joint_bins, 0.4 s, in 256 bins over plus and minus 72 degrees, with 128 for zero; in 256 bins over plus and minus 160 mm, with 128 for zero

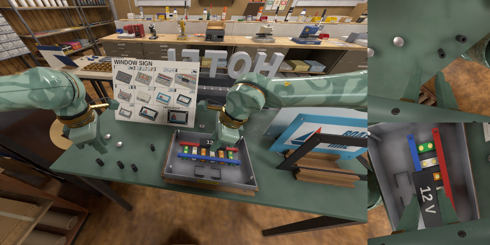R joints 115 39 -103 121 -108 82 -25, 437 -103 100, 7 20 -98, 99 -16 4, 29. L joints 127 61 -114 126 129 -99 27, 415 266 113, 1 0 -100, -90 -44 -1, 23. Torso joints 261. Base. Head 0 44. Camera 181 0 450, 72 0 -70, 0 -100 0

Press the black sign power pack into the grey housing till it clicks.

122 126 122 144 116 120 150 0 128 128 128 128 128 128 128 53 128 128 128 128 128 128
